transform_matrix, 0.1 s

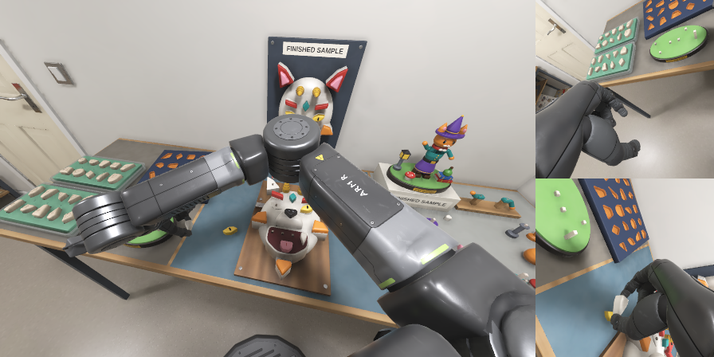R 424 64 123, -2 -38 -93, 100 -5 0, 15, tips 15 26 124, 15 67 125, 6 45 63, -10 43 56, -22 42 51. L 273 419 225, 0 0 -100, -100 0 0, 24, tips 15 -20 124, 15 -74 125, 6 -44 74, -10 -40 66, -21 -39 59. Base. Camera 89 -26 549, 69 -27 -68, -35 -94 2
right matrix: 0.051 0.999 -0.019 0.424 0.925 -0.054 -0.375 0.064 -0.376 0.002 -0.927 0.123; gripper: 0.015; thumb: 0.015 0.026 0.124; index: 0.015 0.067 0.125; middle: 0.006 0.045 0.063; ring: -0.010 0.043 0.056; little: -0.022 0.042 0.051
left matrix: 0.000 -1.000 0.001 0.273 -1.000 0.000 -0.002 0.419 0.002 -0.001 -1.000 0.225; gripper: 0.024; thumb: 0.015 -0.020 0.124; index: 0.015 -0.074 0.125; middle: 0.006 -0.044 0.074; ring: -0.010 -0.040 0.066; little: -0.021 -0.039 0.059
base: 0.000 0.000 0.000

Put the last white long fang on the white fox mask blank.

right matrix: 0.051 0.999 -0.019 0.424 0.925 -0.054 -0.375 0.064 -0.375 0.002 -0.927 0.123; gripper: 0.000; thumb: 0.016 0.034 0.123; index: 0.016 0.060 0.124; middle: 0.006 0.044 0.064; ring: -0.011 0.043 0.056; little: -0.021 0.041 0.051
left matrix: 0.000 -1.000 0.001 0.273 -1.000 0.000 -0.001 0.419 0.001 -0.001 -1.000 0.224; thumb: 0.015 -0.019 0.124; index: 0.016 -0.074 0.125; middle: 0.006 -0.044 0.075; ring: -0.010 -0.040 0.065
base: -0.008 0.003 -0.116
